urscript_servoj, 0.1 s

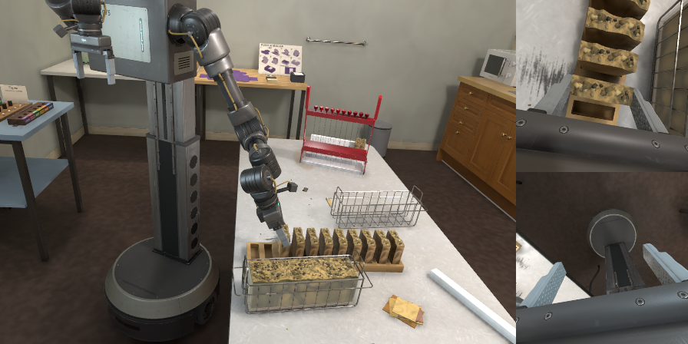R joints 129 -8 -98 121 -57 26 -137, 312 44 494, 0 0 -100, 0 -100 0, 110. L joints -13 25 36 90 -31 -90 114, 245 668 98, -21 42 -88, 90 44 0, 78. Torso joints 896. Base. Camera 1118 913 750, -83 -33 -44, -40 91 7
servoj([2.2527, -0.1369, -1.7138, 2.1042, -0.9997, 0.4529, -2.3877]) # right
rq_move(0) # right
servoj([-0.2187, 0.4385, 0.6246, 1.5682, -0.5354, -1.5781, 1.9892]) # left
rq_move(75) # left
set_torso([0.896])
set_base([0.000, 0.000, 0.0000])

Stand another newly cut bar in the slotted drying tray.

servoj([2.2527, -0.1359, -1.7136, 2.1058, -0.9996, 0.4523, -2.3869]) # right
servoj([-0.2244, 0.4453, 0.6052, 1.5538, -0.5243, -1.5603, 1.9994]) # left
rq_move(103) # left
